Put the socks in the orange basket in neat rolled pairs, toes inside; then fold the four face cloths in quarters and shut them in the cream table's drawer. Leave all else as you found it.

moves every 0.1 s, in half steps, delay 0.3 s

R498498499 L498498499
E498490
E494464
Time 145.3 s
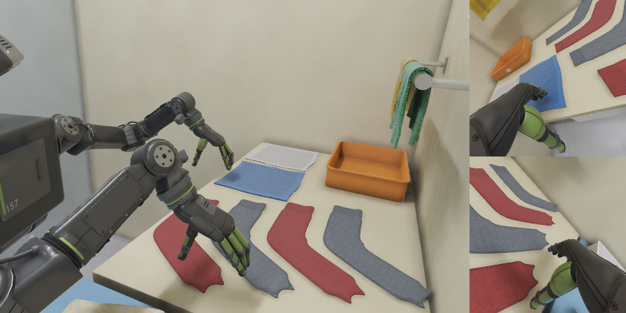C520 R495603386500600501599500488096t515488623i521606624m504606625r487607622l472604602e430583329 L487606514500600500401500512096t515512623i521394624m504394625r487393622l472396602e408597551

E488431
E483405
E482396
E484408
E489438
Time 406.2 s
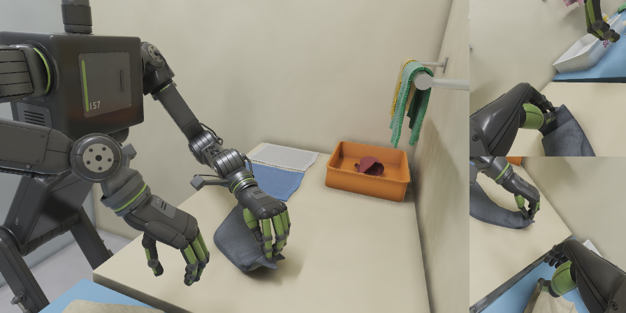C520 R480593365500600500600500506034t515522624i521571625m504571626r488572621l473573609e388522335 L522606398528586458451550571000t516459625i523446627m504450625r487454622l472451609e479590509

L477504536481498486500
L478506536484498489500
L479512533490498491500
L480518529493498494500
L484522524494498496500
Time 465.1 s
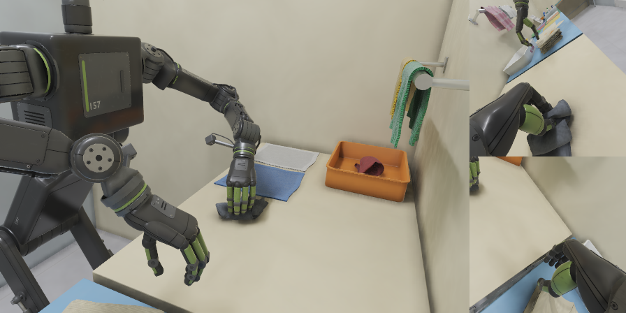C520 R480593365500600500600500506034t515522624i521571625m504571626r488572621l473573609e388522335 L506613453499599486510514598007t514470626i521448626m504447627r487451623l472451609e493557555

hold
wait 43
L498500501498500501500
L499498503495502502500
L500494504490502502500
L499490507487504501500
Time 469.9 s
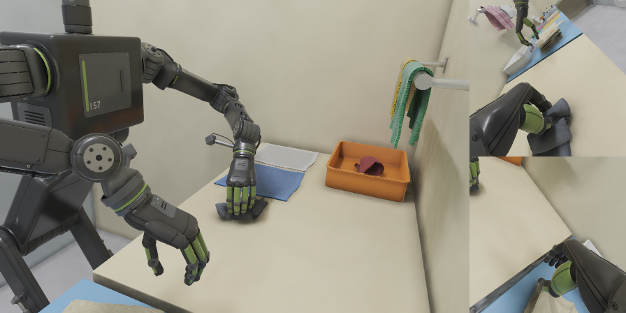C520 R480593365500600500600500506034t515522624i521571625m504571626r488572621l473573609e388522335 L506613453499599486510514598006t514468625i521446626m504447627r487451623l472451609e493557555

L500486511484506503500
L505482515477508503500
L505482517476508504500
L507482521476508504500
L507480521476510504500
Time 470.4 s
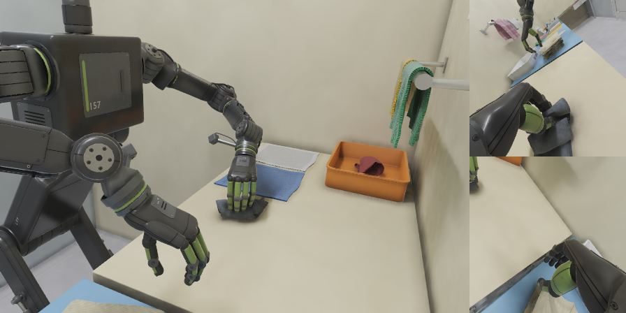C520 R480593365500600500600500506034t515522624i521571625m504571626r488572621l473573609e388522335 L506611454496597475513525596006t514467625i521446626m504446627r487451623l472451609e491557558

L510480524476510504500
L512478527476512506500
L514478531479514507500
L514480533479514507500
L516484532480514504500e497508497
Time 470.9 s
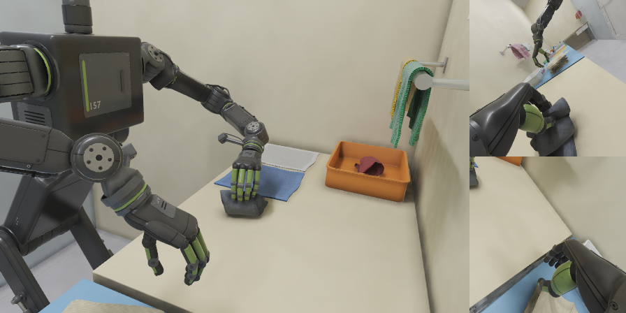C520 R480593365500600500600500506034t515522624i521571625m504571626r488572621l473573609e388522335 L509605460488588454520548585006t514467625i521446626m504446627r487451623l472451609e484560564

L516488532480514504500e501508493
L516494532483514505500
L517502534487512506500
L517508534489512505500
L518512531489512505500
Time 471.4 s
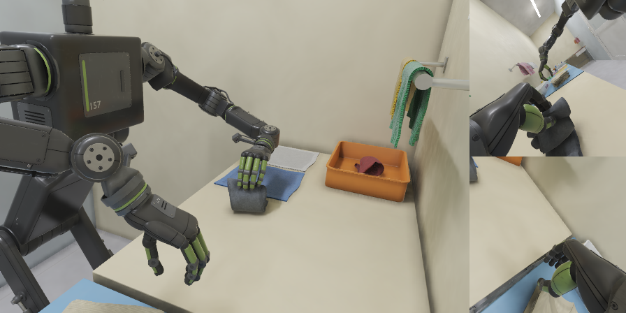C520 R480593365500600500600500506034t515522624i521571625m504571626r488572621l473573609e388522335 L513601467478578442527562573006t515467625i521446627m504446627r487451623l472451609e483562564

L517516530491512504500
L516518526493510503500
L511518521495508502500
L507522516496506502500e504520474
L506526513500504500500e502520475
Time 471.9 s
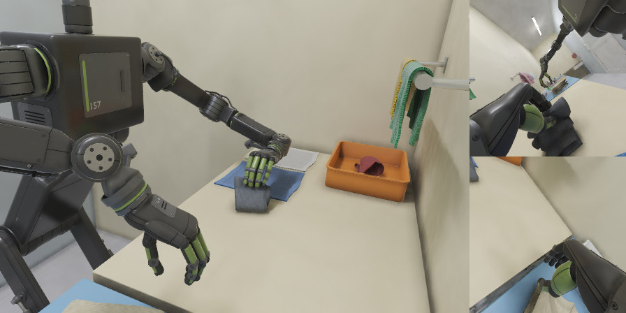C520 R480593365500600500600500506034t515522624i521571625m504571626r488572621l473573609e388522335 L517605475468571437532571563006t515467625i521446627m504446627r487451623l472451609e484566559

L504524509500504500500
L503518507
L502514504
L499510503502502499500
L498504501
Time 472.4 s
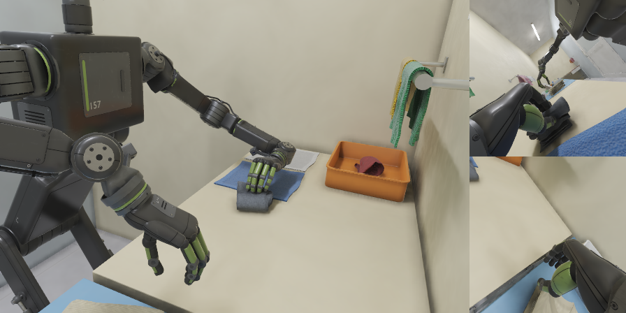C520 R480593365500600500600500506034t515522624i521571625m504571626r488572621l473573609e388522335 L519611479464569437534573560006t515467625i521446627m504446627r487451623l472451609e486571552

hold
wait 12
L497496499i499513495
L497492497t501485495i499506497m500503497r500496499l499495500
L497490497t500498498i500495499m500494498r500488499l499487501
L497492499t500506499i499489499m500489498r500485499l500484501
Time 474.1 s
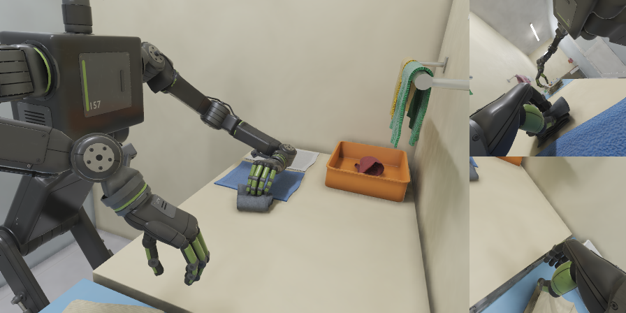C520 R480593365500600500600500506034t515522624i521571625m504571626r488572621l473573609e388522335 L519612479464569438535572560006t515466625i521446627m504446627r487451623l472451609e486571551

L497492499t500508500i500490499m501490499r501490499l501487500
L497492499t500507500i500492499m501493499r500493500l501493499
L497494499t500503500i500498500m500498500
hold
Lt500499500
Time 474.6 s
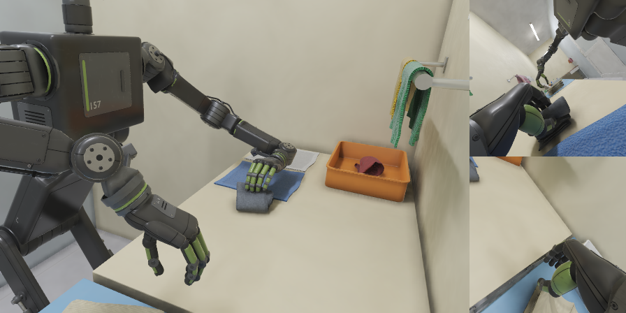C520 R480593365500600500600500506034t515522624i521571625m504571626r488572621l473573609e388522335 L519611479464569438535572560023t515472624i521434626m504434625r488436621l472433610e486571552

Lt500499500i500501500
L500498504
L502496510502500499500
L508496518505500496500
L512494523508500494500
L511490519516500491500
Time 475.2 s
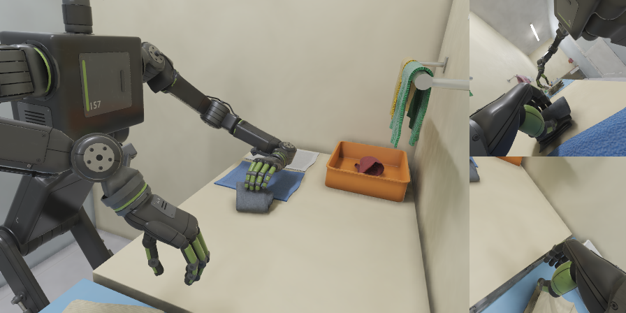C520 R480593365500600500600500506034t515522624i521571625m504571626r488572621l473573609e388522335 L519610479464569438535572560024t515472624i521434626m504433625r487433622l472432609e486570552

L506484513521500489500
L499474507526500484500
L496466502530498483500
L497464497530498483500
L497468497530496485500e508458523
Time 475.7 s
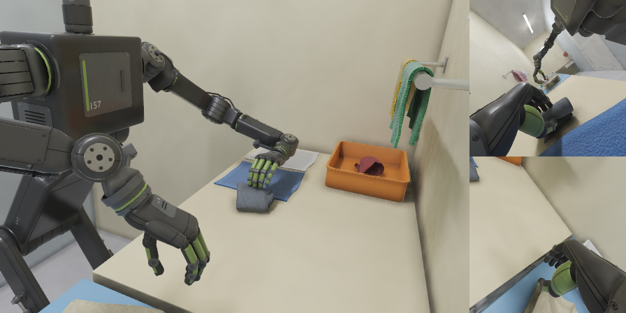C520 R480593365500600500600500506034t515522624i521571625m504571626r488572621l473573609e388522335 L522609484469578446539563568024t515473624i521434626m504433625r487433622l472432609e487566556

L495474493530492485500e507458521
L493478490529490487500
L494480485529488487500
L495482483529488487500
L492482477529488485500
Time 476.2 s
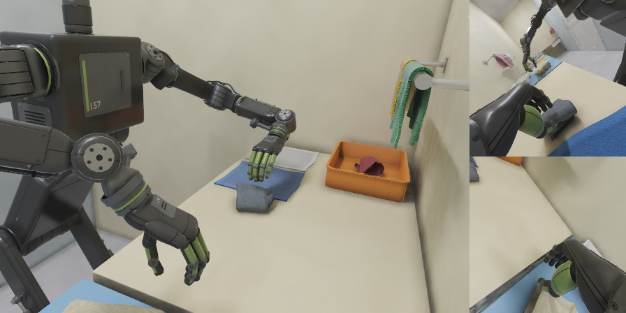C520 R480593365500600500600500506034t515522624i521571625m504571626r488572621l473573609e388522335 L522601484484595472543532584024t515473624i521434626m504433625r487433622l472432609e488554564

L491484474529488485500
L492486473526488489500
L494490476522488490500
L495494485516492493500
L496496491509496496500
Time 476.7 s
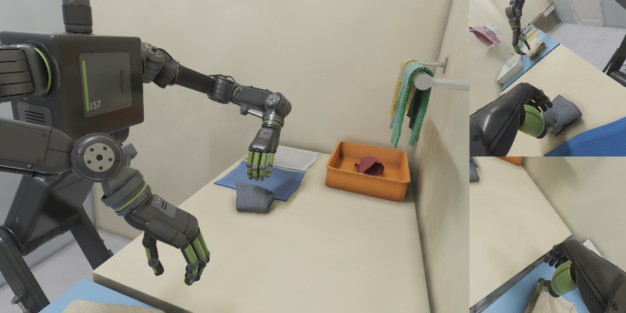C520 R480593365500600500600500506034t515522624i521571625m504571626r488572621l473573609e388522335 L521597479498600497536503593024t515473624i521434626m504433625r487433622l472432609e492550561

L497498497504498498500
hold
hold
L497500499t500506500i500494500m500494500r500494500l501493500
Lt500518500i500482500m500483500r500487500l499482500
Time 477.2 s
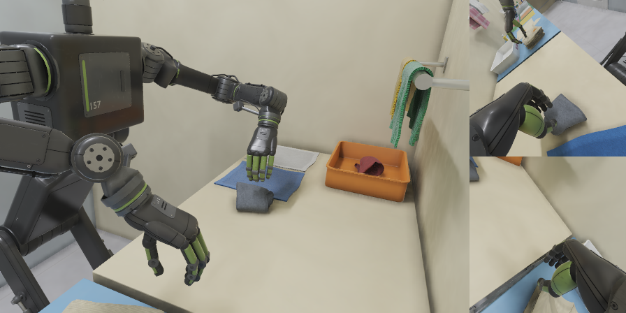C520 R480593365500600500600500506034t515522624i521571625m504571626r488572621l473573609e388522335 L521596476502600508530492595024t515473624i521434626m504433625r487433622l472432609e494549559

L497500497t500529500i500472500m500472500r500472500l498475497
L494500496t500529500i500471499m500473501r500468500l499476494
L493502494500498500500t500521499i500482499m500479500l501483494
L492504492t500511498i500492499m500489499r500489499
L493506494i500496499l501496498
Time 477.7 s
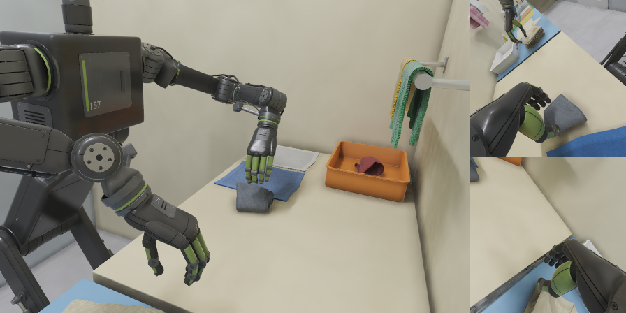C520 R480593365500600500600500506034t515522624i521571625m504571626r488572621l473573609e388522335 L521597475502600508530492595071t515496625i521410626m504410626r487411623l471409608e494550558

L496508495500498500500
L497510497
L497510497
L497512497
L497512499499498498500
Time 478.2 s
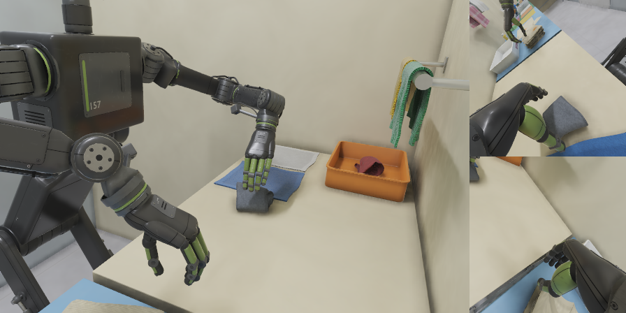C520 R480593365500600500600500506034t515522624i521571625m504571626r488572621l473573609e388522335 L519599473502600508529492595096t515512623i521395624m504395625r487394622l472396602e494551558

L496514500
L496514500
L497514499
L500512500
L498512501
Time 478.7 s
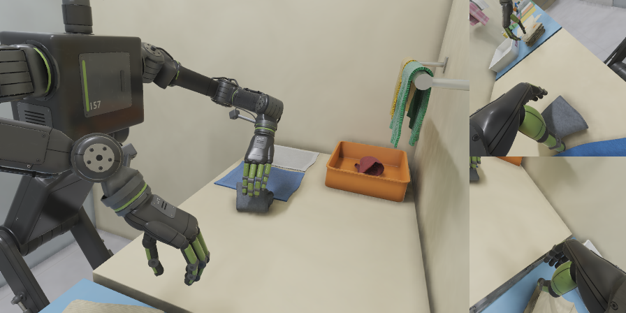C520 R480593365500600500600500506034t515522624i521571625m504571626r488572621l473573609e388522335 L519602473502600508528492596096t515512623i521394624m504395625r487394622l472396602e494552558

L498512501500498500500
L498512501
L498512501
L498512501
L498512501
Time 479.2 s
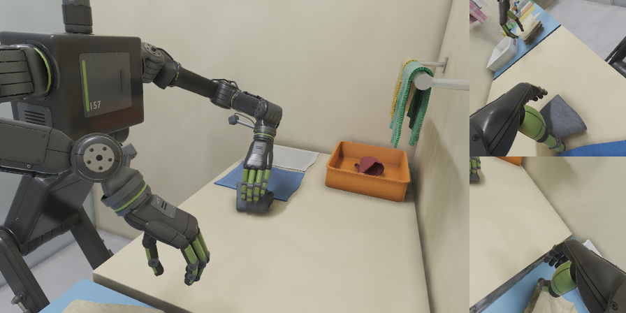C520 R480593365500600500600500506034t515522624i521571625m504571626r488572621l473573609e388522335 L519606472502600508527492596096t515512623i521394624m504395625r487394622l472396602e493554557

L498514501
L498514501
L498512501
L498512501
L498510501
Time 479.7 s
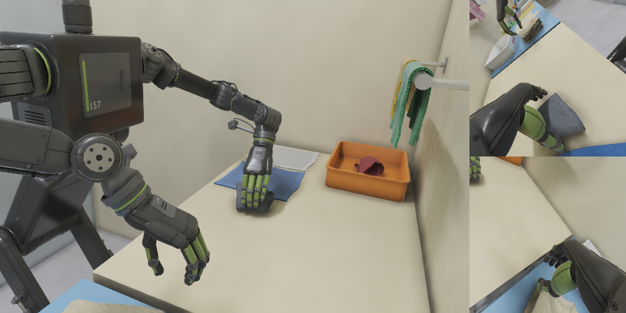C520 R480593365500600500600500506034t515522624i521571625m504571626r488572621l473573609e388522335 L519611472502600508527492596096t515512623i521394624m504395625r487394622l472396602e493555557

L501510502
L501508502
L498506501
hold
L498500501
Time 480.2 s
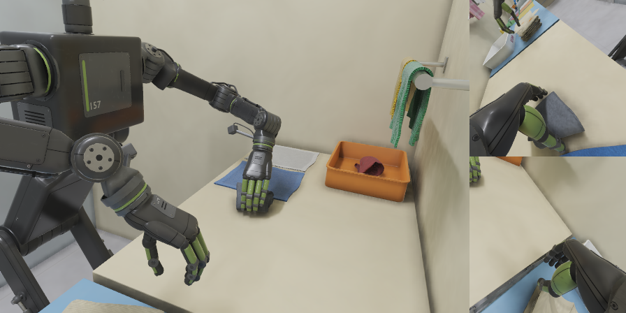C520 R480593365500600500600500506034t515522624i521571625m504571626r488572621l473573609e388522335 L519614472502600508527491596096t515512623i521394624m504395625r487394622l472396602e492557556

L498500501
hold
hold
hold
Lt500484501i500511501m500512500r500512500l500509504
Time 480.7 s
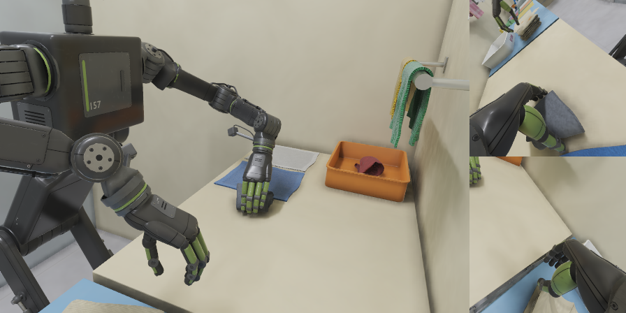C520 R480593365500600500600500506034t515522624i521571625m504571626r488572621l473573609e388522335 L519615472502600508527491596096t515512623i521394624m504395625r487394622l472396602e492557556

L499498503498500501500
Lt500487500i500513500m500512500r500511500l500506503
L499498503498500501500t500489500i500511500m500512500r500512500l501508503
Lt500487500i500512500m500512500r500512500l501519503
L498498501498500501500t500487500i500512500m500512500r500512500l500518502
Lt500489500i500512500m500512500r500512500l500513500
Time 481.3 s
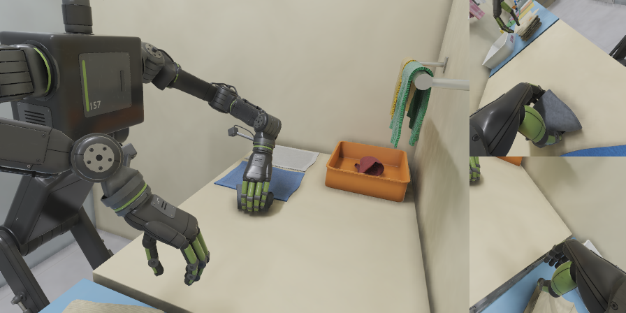C520 R480593365500600500600500506034t515522624i521571625m504571626r488572621l473573609e388522335 L519615472502600507527493596068t515494624i521411625m504411625r487410622l472406607e492557556

L498498501498500501500t500491500i500512500m500512500r500512500l500504500
Lt500501500i500501500m500501500r500506500l500502500
L499500503497500499500t500495499i500503499m500502499r500506500l500504500
Lt501489498i500506499m500503499r500505500l500506500
L499498503498500501500t501487498i500508499m500505499
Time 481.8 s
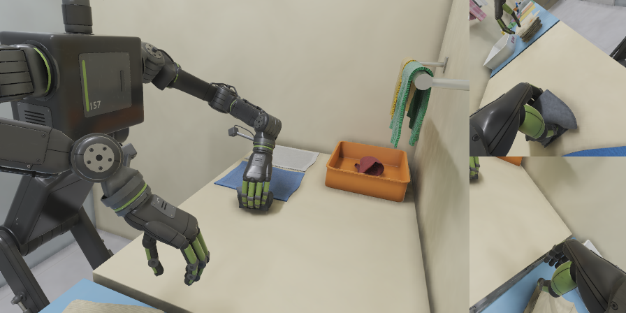C520 R480593365500600500600500506034t515522624i521571625m504571626r488572621l473573609e388522335 L518615472501600506527494596037t515480625i521427626m504428626r487428622l472425609e492557557

hold
Lt500493499i500505500m500504500r500503500l500503500
L498500501498500501500r500503500
Lt500494499i500504499m500504500r500504500l500503500
Lt500496499r500504500l500503500
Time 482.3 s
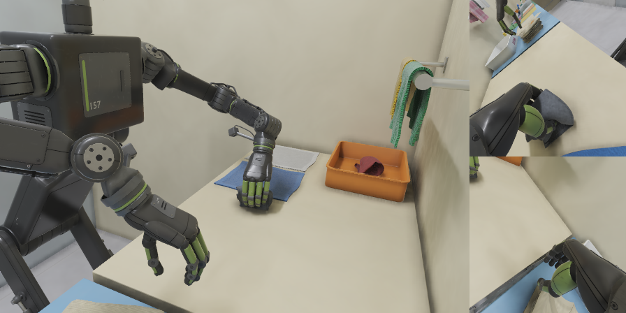C520 R480593365500600500600500506034t515522624i521571625m504571626r488572621l473573609e388522335 L519615472501600504527495596023t516470623i521433625m504431624r487433622l472432609e492557557

L499502503498500501500t500498500i500502500l500503500
Lt499500500
Lt500501500i500501500r500502500
L498500501497500499500i500501500l500501500
hold
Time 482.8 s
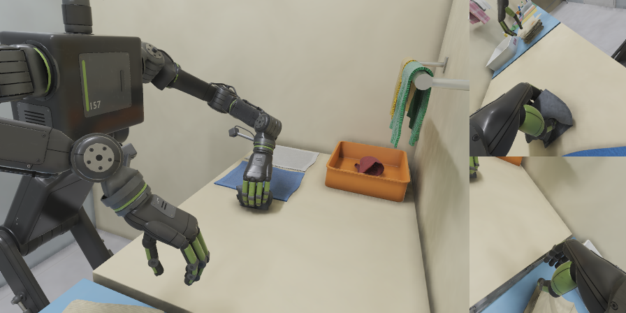C520 R480593365500600500600500506034t515522624i521571625m504571626r488572621l473573609e388522335 L519615472500600503527497596019t516469623i521435625m504435624r487438622l472436609e491557558

Lt500500501
L498502501i499500500m500500501
L499502503t499500500
L500504504i500501500r500501500l500501500
hold
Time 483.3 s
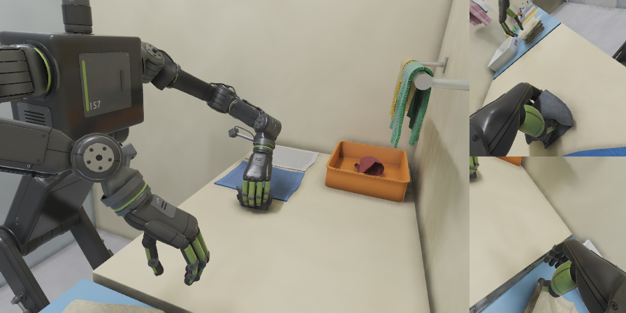C520 R480593365500600500600500506034t515522624i521571625m504571626r488572621l473573609e388522335 L519615472501600502527498596022t516472624i521435625m504435625r487439622l472437609e491558558

hold
Lm500501500
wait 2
L499496503
L501490502
L502480504500498500500
L499470503500496500500
L499464503502496499500
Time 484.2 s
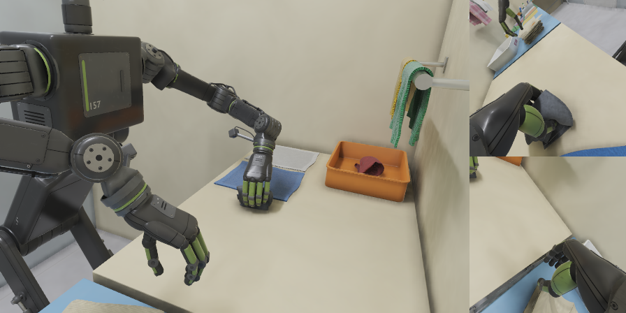C520 R480593365500600500600500506034t515522624i521571625m504571626r488572621l473573609e388522335 L519615473501600502527498596021t515472624i521435625m504436625r487440622l472438609e491557558

L502460504502496499500e507478506
L502460505504490500500
L502460504504484500500
L502462505504482500500
L505460507506482499500
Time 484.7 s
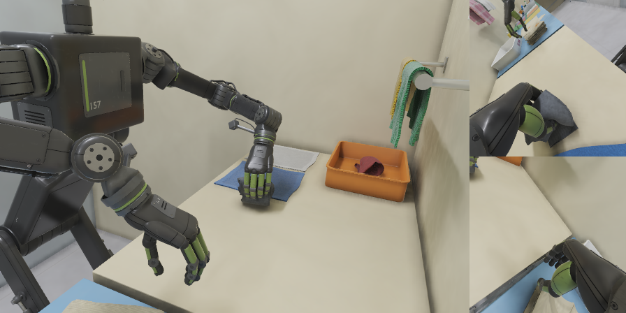C520 R480593365500600500600500506034t515522624i521571625m504571626r488572621l473573609e388522335 L520607473501600503523497597022t515472624i521435625m504436625r487440622l472438609e492553560

L503462507506482499500
L505462507506482499500
L506462508506482499500
L506460508506482499500
L506464508504482500500
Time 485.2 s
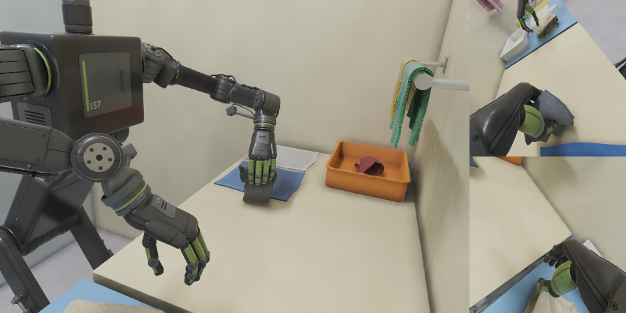C520 R480593365500600500600500506034t515522624i521571625m504571626r488572621l473573609e388522335 L521597475500600508507492599022t515472624i521435625m504436625r487440622l472438609e492548562

L506468508504484500500
L503476507504490498500
L500484504502494499500
L499492503
hold
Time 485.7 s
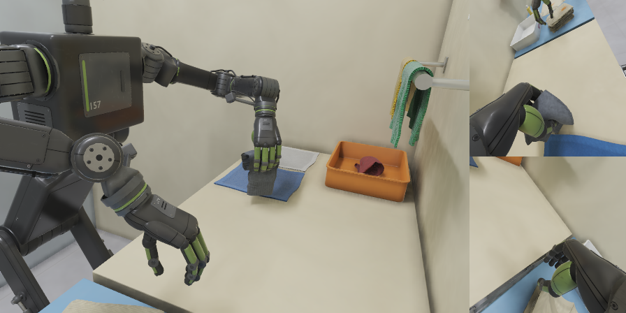C520 R480593365500600500600500506034t515522624i521571625m504571626r488572621l473573609e388522335 L523589477498599513492487599022t515472624i521435625m504436625r487440622l472438609e493545562

hold
hold
hold
hold
hold
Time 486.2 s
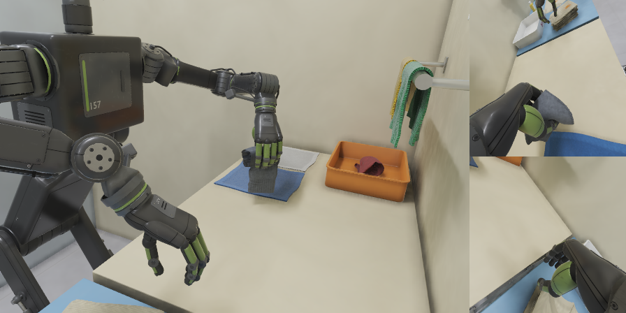C520 R480593365500600500600500506034t515522624i521571625m504571626r488572621l473573609e388522335 L523587477498599513490487599022t515472624i521435625m504436625r487440622l472438609e493545563

hold
hold
hold
hold
hold
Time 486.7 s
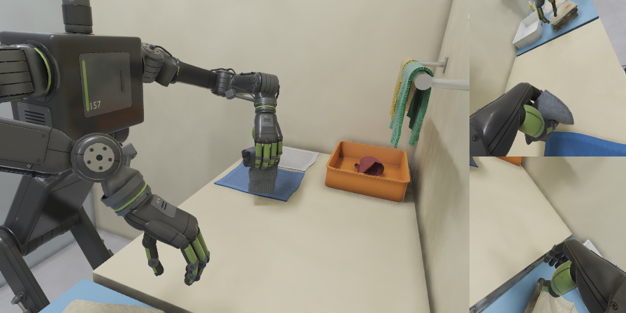C520 R480593365500600500600500506034t515522624i521571625m504571626r488572621l473573609e388522335 L523587477498599513490486599022t515472624i521435625m504436625r487440622l472438609e493545563

hold
hold
hold
hold
hold
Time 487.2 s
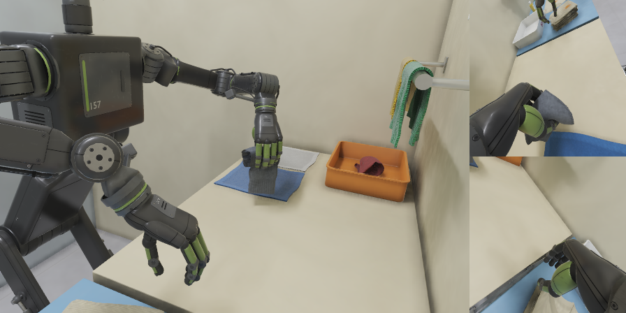C520 R480593365500600500600500506034t515522624i521571625m504571626r488572621l473573609e388522335 L523587477498599513490486599022t515472624i521435625m504436625r487440622l472438609e493545563

hold
hold
hold
hold
hold
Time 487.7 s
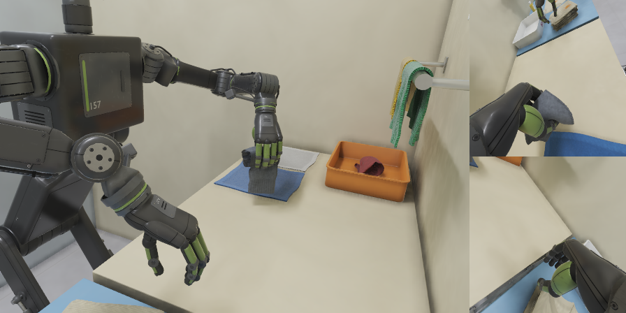C520 R480593365500600500600500506034t515522624i521571625m504571626r488572621l473573609e388522335 L523587477498599513490487599022t515472624i521435625m504436625r487440622l472438609e493545563

hold
B501502500
B503509500
B506521500
R502496505498500501500 B510533500
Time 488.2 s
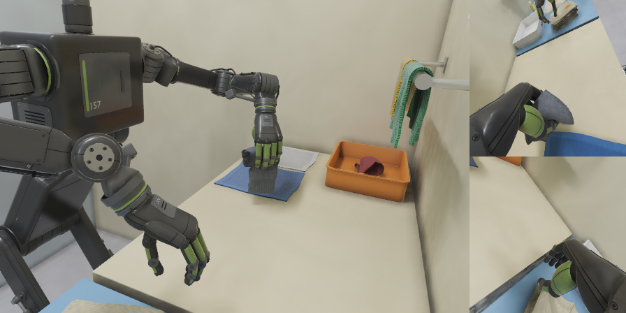C520 R480593365500600500600500506034t515522624i521571625m504571626r488572621l473573609e388522335 L523587477498599513490486599022t515472624i521435625m504436625r487440622l472438609e493545563

R505496511 B514543500
B517552501
B518557501
B519559500
B519558500
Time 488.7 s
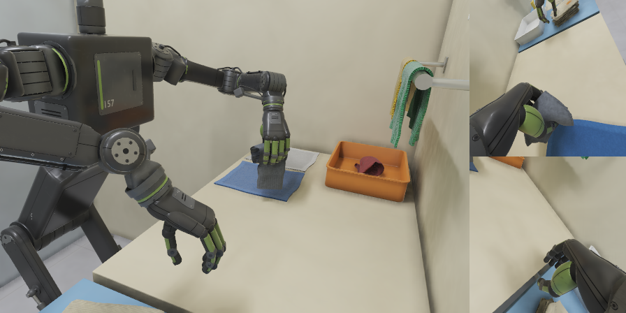C520 R491593377500600500600500506034t515522624i521571625m504571626r488572621l473573609e402522349 L533587490498599514490486599022t515472624i521435625m504436625r487440622l472438609e505544578

B518556500
B516550501
B513542500
B510532500
B506520500
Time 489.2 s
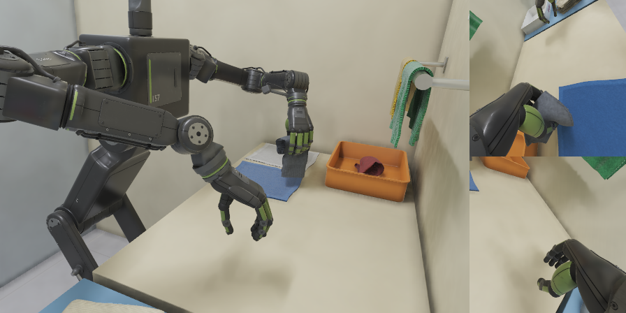C520 R513593402500600500600500506034t515522624i521571625m504571626r488572621l473573609e422522373 L555587514498599513490487599022t515472624i521435625m504436625r487440622l472438609e527545601

B502508500
hold
hold
hold
hold
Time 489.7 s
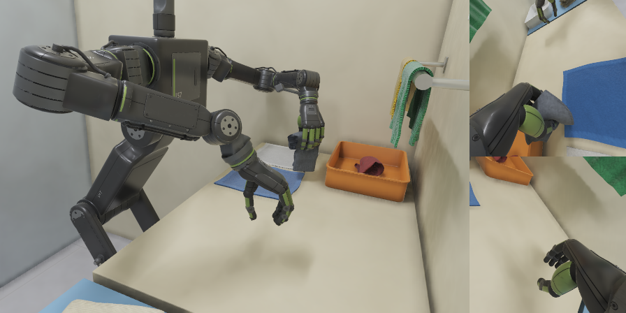C520 R521593412500600499600500506034t515522624i521571625m504571626r488572621l473573609e428522381 L564587524498599513490487599022t515472624i521435625m504436625r487440622l472438609e533545609

hold
hold
hold
hold
hold
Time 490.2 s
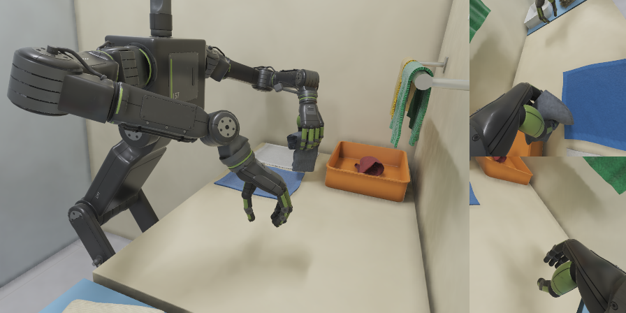C520 R521593412500600500600500506034t515522624i521571625m504571626r488572621l473573609e429522381 L563587524498599513489487599022t515472624i521435625m504436625r487440622l472438609e533545609

hold
L502496504500498500500
L506492504500494500500
L511484504503486501500
L516478506504480500500
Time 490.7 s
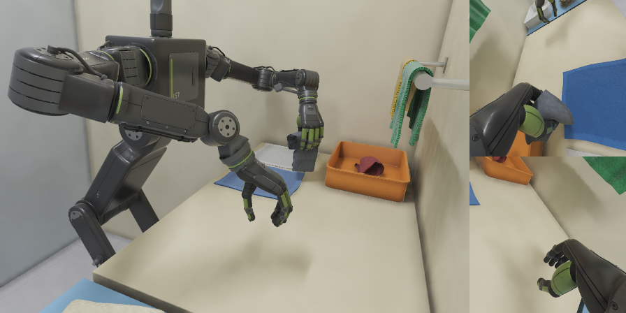C520 R521593411500600500600500506034t515522624i521571625m504571626r488572621l473573609e429522381 L563587524498599513490486599022t515472624i521435625m504436625r487440622l472438609e533545609

L523472507504476500500
L530470509504472500500
L534474507504470500500
L537478506504470500500
L539484505504470500500
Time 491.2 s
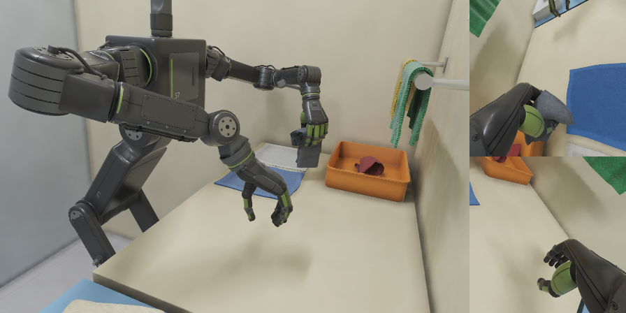C520 R521593411500600500600500506034t515522624i521571625m504571626r488572621l473573609e429522381 L567583525495599515476484596022t515472624i521435625m504436625r487440622l472438609e534543608

L541488504505470502500
L545494502505470502500
L546496502503470501500
L550498500503470501500
L555498500503470501500
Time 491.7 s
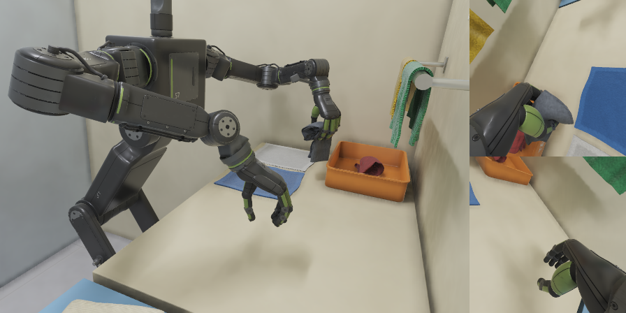C520 R521593412500600500600500506034t515522624i521571625m504571626r488572621l473573609e429522381 L579578527488598518449479583022t515472624i521435625m504436625r487440622l472438609e538542603

L559500496503470503500
L561502495503470503500
L565504494503470501500
L565504494503470501500
L560504492503474501500
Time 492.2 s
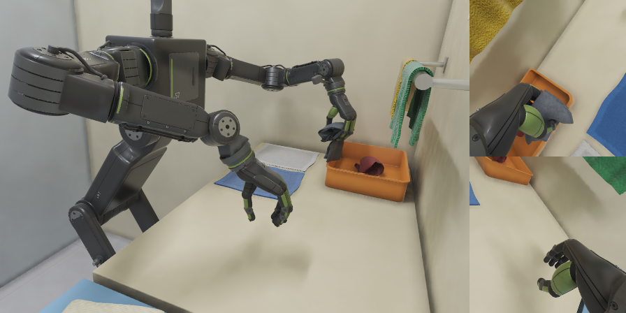C520 R521593412500600500600500506034t515522624i521571625m504571626r488572621l473573609e429522381 L592578526482597516430476567022t515472624i521435625m504436625r487440622l472438609e542542596

L550504494502478499500
L535502496500484500500
L521502498500490500500
L509500500
hold
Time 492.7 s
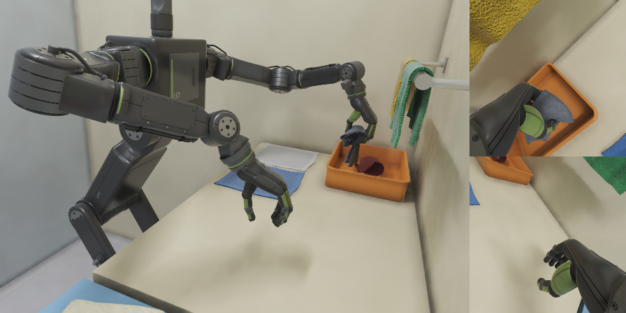C520 R521593411500600500600500506034t515522624i521571625m504571626r488572621l473573609e429522381 L609580524476596513415473545022t515472624i521435625m504436625r487440622l472438609e548541582

hold
hold
hold
hold
hold
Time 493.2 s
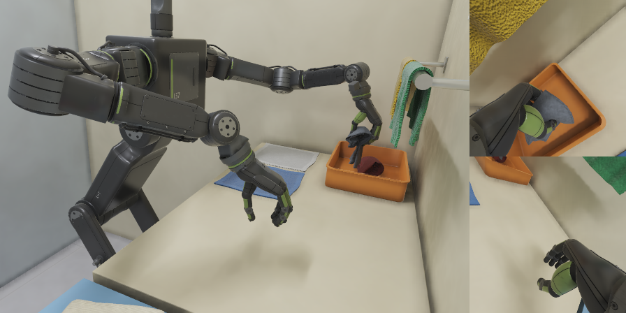C520 R521593411500600500600500506034t515522624i521571625m504571626r488572621l473573609e428522381 L611580524475596512414472543022t515472624i521435625m504436625r487440622l472438609e548541581

hold
hold
hold
hold
hold
